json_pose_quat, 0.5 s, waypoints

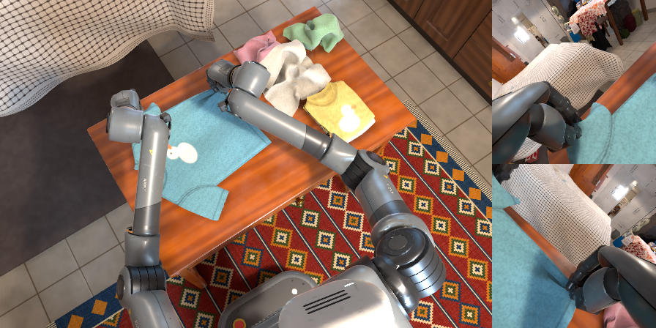R 718 -159 833, 10 1 -100, 98 19 10, 0, tips 16 50 119, 24 55 124, 6 56 124, -13 52 121. L 737 77 871, 10 -1 -100, -98 15 -10, 0, tips 17 -44 122, 24 -57 124, 6 -56 123, -13 -52 121. Base. Camera 143 74 1834, 32 -17 -93, -50 -87 -1
{"right": {"position": [0.718, -0.159, 0.833], "rotation": [0.034, 0.637, 0.769, 0.036], "gripper": 0.000, "thumb": [0.016, 0.050, 0.119], "index": [0.024, 0.055, 0.124], "middle": [0.006, 0.056, 0.124], "ring": [-0.013, 0.052, 0.121]}, "left": {"position": [0.737, 0.077, 0.871], "rotation": [0.033, -0.651, 0.758, -0.037], "gripper": 0.000, "thumb": [0.017, -0.044, 0.122], "index": [0.024, -0.057, 0.124], "middle": [0.006, -0.056, 0.123], "ring": [-0.013, -0.052, 0.121]}, "base": [0.000, 0.000, 0.000]}

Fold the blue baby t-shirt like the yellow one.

{"right": {"position": [0.732, -0.152, 0.880], "rotation": [0.070, 0.634, 0.766, 0.080], "thumb": [0.021, 0.068, 0.109], "index": [0.023, 0.039, 0.116], "middle": [0.006, 0.048, 0.120], "ring": [-0.013, 0.053, 0.121]}, "left": {"position": [0.732, 0.081, 0.937], "rotation": [0.069, -0.661, 0.743, -0.076], "thumb": [0.021, -0.070, 0.108], "index": [0.022, -0.038, 0.116], "middle": [0.006, -0.048, 0.120]}}
